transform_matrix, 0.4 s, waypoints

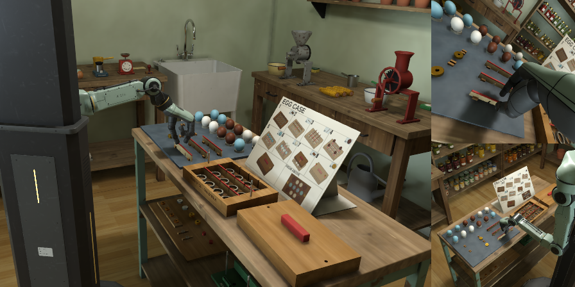R 321 -351 68, 0 0 -100, 36 -93 0, 6, tips 19 38 149, 21 74 150, 8 52 89, -14 48 80. Base. Camera -1223 -587 674, 93 6 -37, 8 -100 4
matrix: 0.932 0.362 0.001 0.321 0.362 -0.932 -0.004 -0.351 0.000 0.004 -1.000 0.068; gripper: 0.006; thumb: 0.019 0.038 0.149; index: 0.021 0.074 0.150; middle: 0.008 0.052 0.089; ring: -0.014 0.048 0.080
base: 0.000 0.000 0.000

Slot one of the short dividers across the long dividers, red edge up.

matrix: 0.932 0.362 0.001 0.319 0.362 -0.932 -0.005 -0.352 0.000 0.005 -1.000 0.044; gripper: 0.003; thumb: 0.019 0.042 0.149; index: 0.021 0.071 0.150; middle: 0.007 0.052 0.089
